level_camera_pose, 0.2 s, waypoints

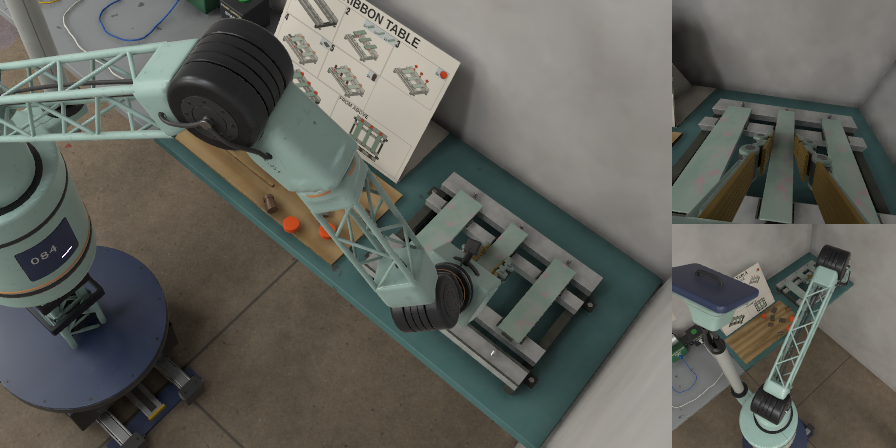R 363 1269 682, 52 63 58, 75 0 -66, 39. Base. Camera 1349, 4 86 51, 100 -5 0
R591817421552563558575500434039 B500500500

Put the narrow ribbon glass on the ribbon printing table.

R590818420552563558575500433026
